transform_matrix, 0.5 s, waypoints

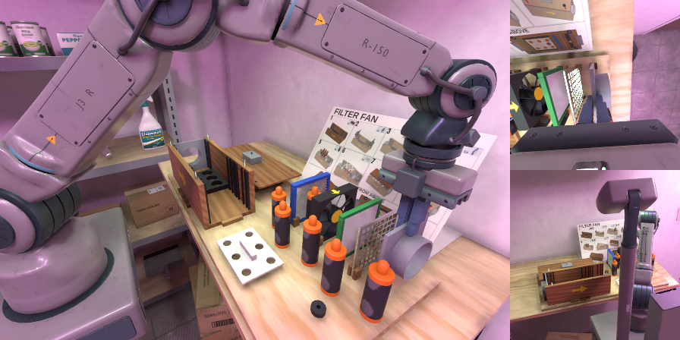R 595 -316 150, 1 0 -100, -4 -100 0, 5. Base. Camera 210 -458 416, 46 78 -42, 85 -53 -4
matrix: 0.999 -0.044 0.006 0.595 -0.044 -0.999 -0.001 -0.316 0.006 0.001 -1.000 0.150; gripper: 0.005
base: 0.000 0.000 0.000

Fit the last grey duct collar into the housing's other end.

matrix: 0.999 -0.044 0.006 0.592 -0.044 -0.999 -0.002 -0.309 0.006 0.001 -1.000 0.286; gripper: 0.000
